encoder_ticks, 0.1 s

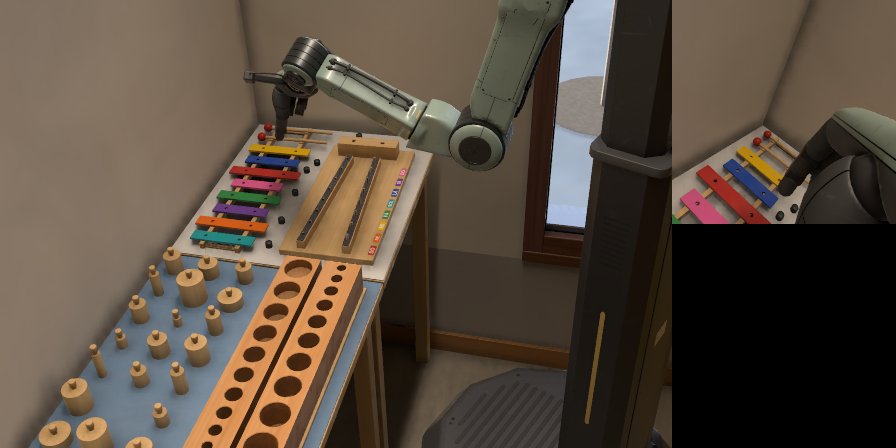R joints -19 9 108 -34 -87 67, 629 81 939, 25 10 -96, 63 -77 8, 21, tips 19 28 149, 20 84 150, 8 53 90, -13 48 80. Torso joints 711. Base. Camera -484 1148 1814, 54 -59 -60, -77 -63 -8
1827,2147,3273,1665,1060,2813,21,19,28,149,20,84,150,8,53,90,-13,48,80,711,0,0,2048

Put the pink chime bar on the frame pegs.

1825,2144,3280,1664,1058,2813,21,19,28,149,20,85,150,8,52,90,-13,48,80,711,23,0,2048
